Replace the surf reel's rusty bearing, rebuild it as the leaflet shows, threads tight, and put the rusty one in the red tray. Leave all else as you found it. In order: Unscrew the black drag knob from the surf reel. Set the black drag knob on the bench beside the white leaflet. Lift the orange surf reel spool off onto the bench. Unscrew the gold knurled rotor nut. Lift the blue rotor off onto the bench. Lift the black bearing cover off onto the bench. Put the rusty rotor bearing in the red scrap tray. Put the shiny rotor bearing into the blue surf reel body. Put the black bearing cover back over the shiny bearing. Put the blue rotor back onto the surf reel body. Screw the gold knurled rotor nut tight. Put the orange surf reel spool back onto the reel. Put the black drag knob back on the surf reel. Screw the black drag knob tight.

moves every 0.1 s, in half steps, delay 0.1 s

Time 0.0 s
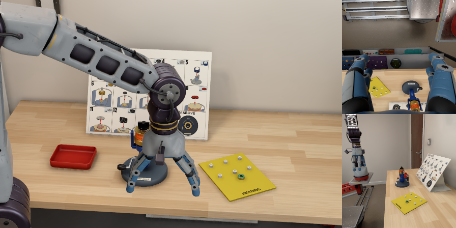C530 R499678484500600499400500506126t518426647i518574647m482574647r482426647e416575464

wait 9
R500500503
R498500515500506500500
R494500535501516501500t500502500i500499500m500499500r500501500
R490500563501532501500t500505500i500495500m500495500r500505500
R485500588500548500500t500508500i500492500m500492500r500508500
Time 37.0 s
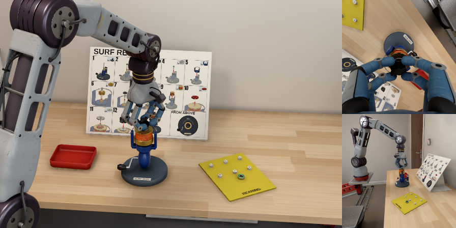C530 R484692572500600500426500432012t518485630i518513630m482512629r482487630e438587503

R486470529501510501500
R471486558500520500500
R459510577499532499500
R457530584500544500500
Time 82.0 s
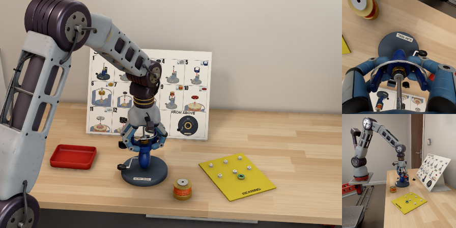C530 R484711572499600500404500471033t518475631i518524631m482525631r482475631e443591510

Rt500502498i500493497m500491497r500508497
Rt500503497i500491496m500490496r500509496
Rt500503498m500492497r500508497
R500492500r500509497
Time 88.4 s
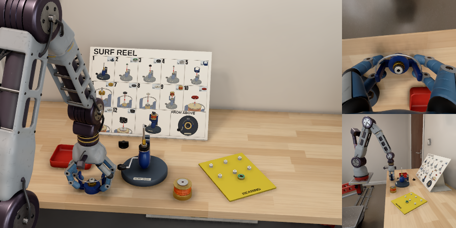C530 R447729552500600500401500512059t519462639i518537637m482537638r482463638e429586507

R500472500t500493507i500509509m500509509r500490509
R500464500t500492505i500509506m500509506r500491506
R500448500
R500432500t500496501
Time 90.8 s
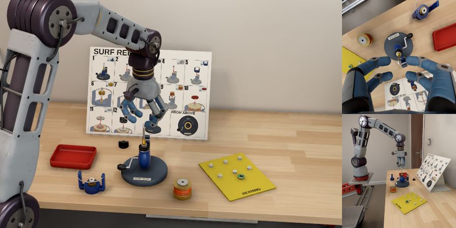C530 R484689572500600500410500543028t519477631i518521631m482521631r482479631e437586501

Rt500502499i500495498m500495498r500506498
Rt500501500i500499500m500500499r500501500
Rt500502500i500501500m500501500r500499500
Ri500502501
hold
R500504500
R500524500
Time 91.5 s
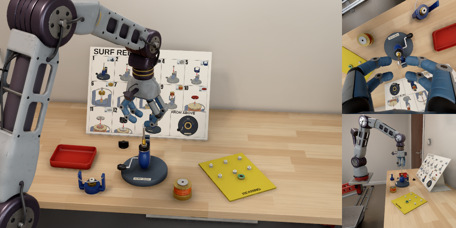C530 R484689572500600501410500543026t519479630i518521630m482521630r482479630e437586501

R500550500
R500574500
R500584500
R501576499499500499500
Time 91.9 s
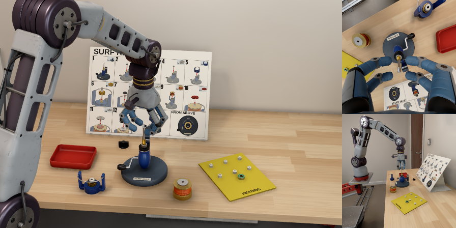C530 R484700572500600500410500543026t519479630i518521631m482521630r482479630e441589507

R501560499
R500540500500500500500
R499524499
R500510500
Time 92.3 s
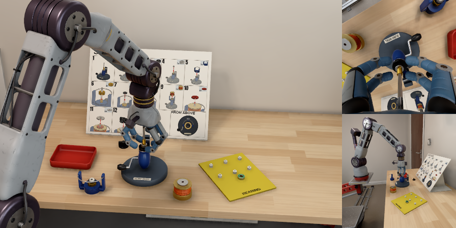C530 R484712572500600500410500543026t519479630i518521631m482521630r482479630e443592511

hold
R500500500
Rt500502500i500498500m500499500r500502500
Rt500506500i500495500m500495500r500505500
hold
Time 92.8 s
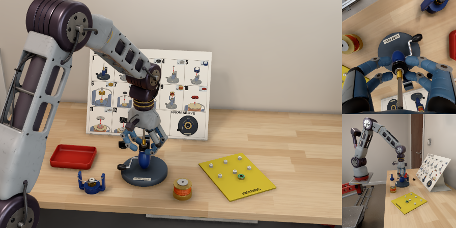C530 R484713572500600500410500543024t519480630i518520631m482520630r482480630e443592511

Ri500495500m500495500r500505500
Rt500502500i500495500m500495500r500505500
Rt500502500i500495500m500495500r500505500
Rt500503500i500495500m500499500r500505500
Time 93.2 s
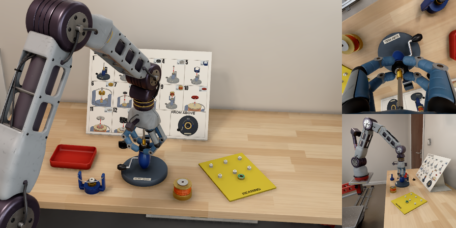C530 R484713572500600500410500543012t519485630i518514631m482515631r482485631e443592511

Rt500503500i500495500m500501500r500499500
Rt500504500i500495499
Rt500504500i500494499
Rt500499500i500494499
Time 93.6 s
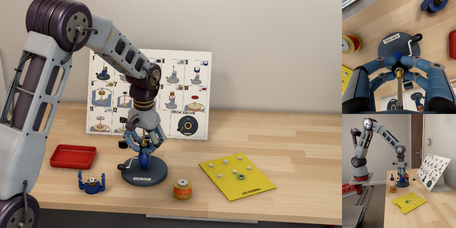C530 R484713572500600500410500543005t519489631i518510631m482515631r482485631e443592511

Rt500499499i500499499m500499499r500501499
Rt500501499i500497498m500495498r500505498
Rt500504498i500494496m500493497r500508497
Rt500503499i500496498m500495498r500505498
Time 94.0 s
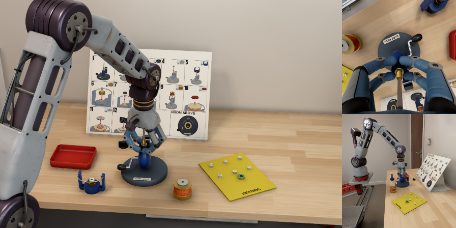C530 R484713572500600500410500543003t519489630i518508631m482515631r482485631e443592511

Ri500496498
hold
hold
R501490501
R501478501
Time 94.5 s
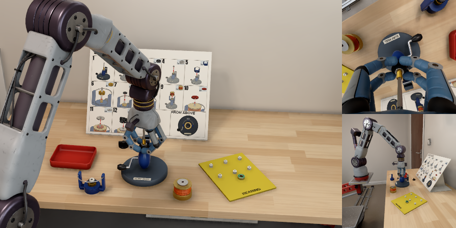C530 R484712572500600500410500543002t519491630i518508631m482515631r482485631e443592511

R500472500i500496497r500505497
R500470500i500495497m500494497r500506497
R501470501t500502499r500507497
R501468501r500506497
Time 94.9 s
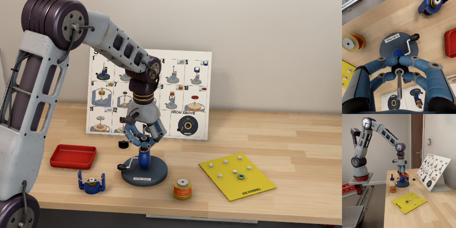C530 R484706572500600500410500543001t519491630i518508630m482515631r482485631e441590508

R500456500i500495497m500494497r500507497
R500444500t500500499i500497498m500496498r500505497
R500430500
R503428503
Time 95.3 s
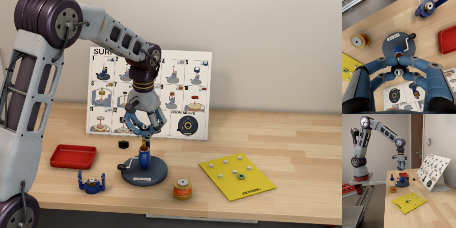C530 R485697572500600500410500543000t519491629i518507630m482514631r482485631e439588505

R516446518500508500500t500501500
R534476534499516501500m500495498r500506497
R551508551499526501500i500496498m500495497
R562532560500538500500i500497499m500496498
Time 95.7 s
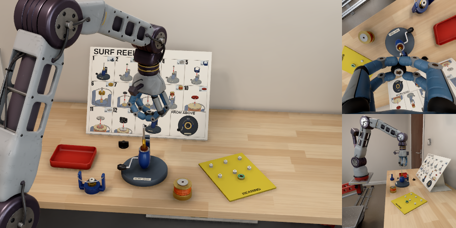C530 R491688578500600500415500553000t519491629i518507630m482514631r482485631e442590507

R565552563500554500500
R561564558500564500500i500496498m500495497
R553576552501570499500t500502499m500494497r500507496
R546584545501572499500i500495497r500508496
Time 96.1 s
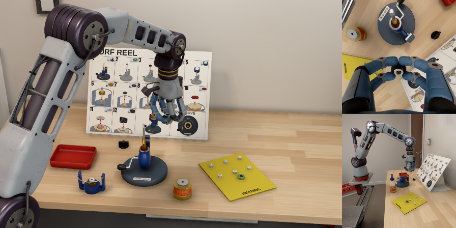C530 R504701591499600499447500585000t519491629i518507630m482514630r482485631e453603521

R538592536501566499500
R530598527500556500500
R519598518500544500500
R512594511501532499500
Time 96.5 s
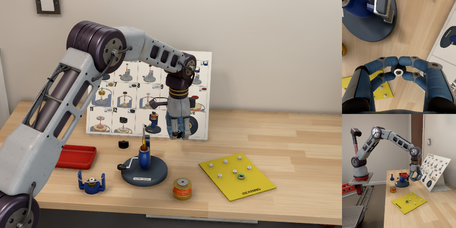C530 R511721597499600499486500599000t519492629i518507630m482514630r482485631e461616531

R504576504501518499500
R501556501
R500534500t500501499i500496498m500495497r500507496
R500520500t499500500i500497499m500496498r500506497
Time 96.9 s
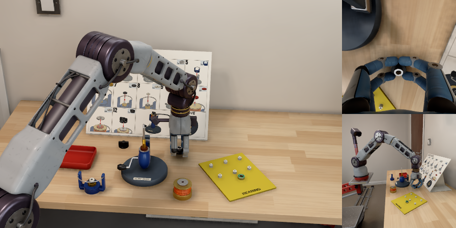C530 R511734598500600500494500600000t519492629i518507629m482514630r482485631e463621534

R499508499
hold
hold
Rt500501499i500497498m500494497r500507497
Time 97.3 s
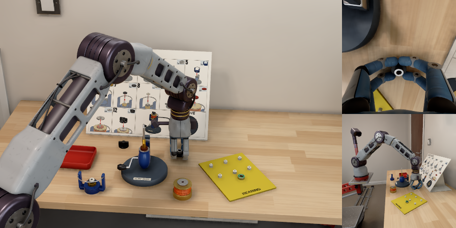C530 R511735598500600500494500600000t518491629i518507630m482515630r482485631e464622534

hold
Rt500498500i500501499m500497498r500504498
Rt500492502i500508501m500502500r500499499
R500502500500502500500t500489502i500513501m500506500r500495500
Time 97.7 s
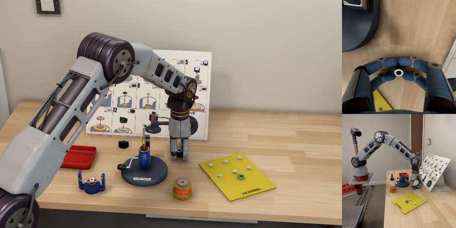C530 R511735598500600500494500600001t518490629i518507629m482515630r482485631e464622534

Rt500489501i500513501m500507500r500494500
R500500500500500500500i500511501m500506501r500494501
Rt500496501i500508501m500504501r500495501
Ri500503501m500503501
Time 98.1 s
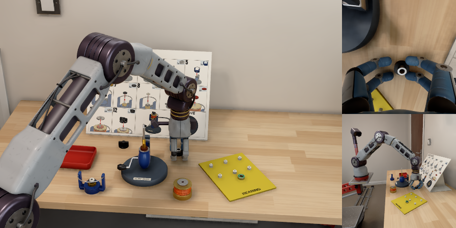C530 R511735598500600500495500600029t518478630i518523631m482521630r482479630e464622534

Rt500501500i500499500
hold
Ri500497500m500501500
Ri500498500
Ri500499500
R501498501m500500501
R501480501m500499500
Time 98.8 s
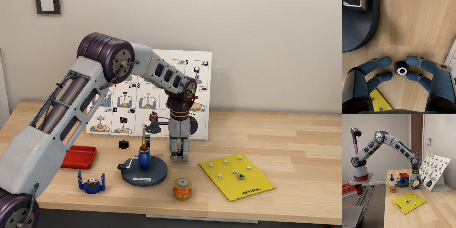C530 R511735598500600500495500600026t518479630i518521631m482523631r482478631e464622534

R500456500r500501500
R500428500500502500500m500498500
R499410499500510500500t500501500i500498500m500498500r500502500
R491398490500532500500i500498499m500498499r500502499
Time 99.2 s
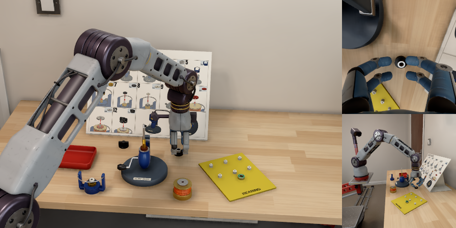C530 R511724598500600500496500600026t518479630i518521631m482522631r482478631e461616531

R481398479500552500500t500503499i500494498m500495498r500505498
R475404469499562501500t500499500i500499500m500499500r500501500
R469410463499566501500t500502499i500497499m500496499r500504499
R461420454499570501500t500500501i500502501m500501501r500500501
